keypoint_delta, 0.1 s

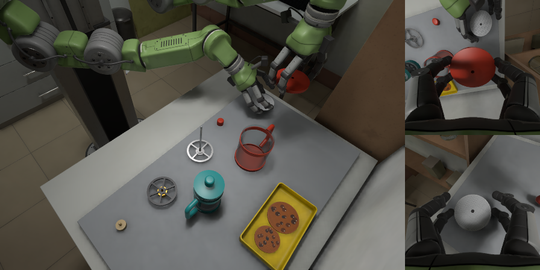R 228 544 548, 73 67 -17, -22 0 -98, 76, tips 18 -48 147, 18 44 147, -18 46 146, -18 -46 147. L 241 387 462, 0 100 0, 86 0 51, 74, tips 18 46 147, 18 -44 147, -18 -46 147, -18 45 147. Base. Camera 600, 3 81 59, 100 -4 0

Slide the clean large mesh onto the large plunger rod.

R497485498502499504500499495t500500500i500500500m500499500r500501500 L500500500487500492513500507t500493500i502509499m502513499r502488499 B500500500
